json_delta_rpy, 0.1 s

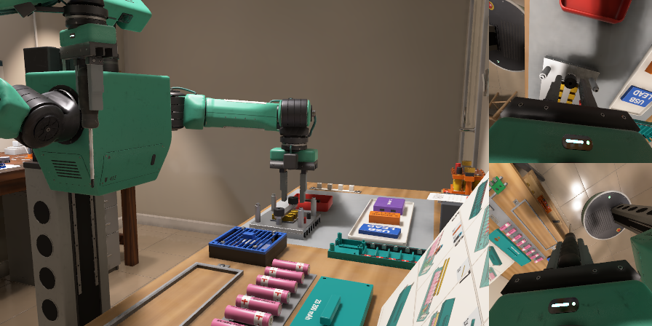R 333 -327 304, -1 0 -100, -95 32 1, 29. L 537 122 65, -1 0 -100, 99 11 -1, 35. Base. Camera 877 -852 309, -43 89 -15, 90 44 -1

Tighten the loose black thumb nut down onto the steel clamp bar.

{"right": {"grip": 0.00}, "left": {"position": {"x": -0.1, "y": -4.0, "z": 0.7}, "rotation": {"roll": 0.3, "pitch": -0.4, "yaw": 0.3}}}
